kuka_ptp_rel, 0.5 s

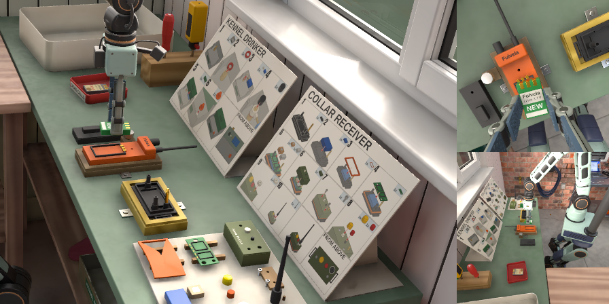R joints -7 12 14 128 -5 40 14, 368 122 940, 1 0 -100, 18 -98 0, 37. Torso joints 341. Base. Camera 415 -1330 1697, 12 87 -49, 99 -7 13

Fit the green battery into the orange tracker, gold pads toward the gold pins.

PTP_REL {A1 -0.82, A2 3.50, A3 0.74, A4 3.18, A5 -2.72, A6 -6.59, A7 -3.96}
GRIP(27.5)
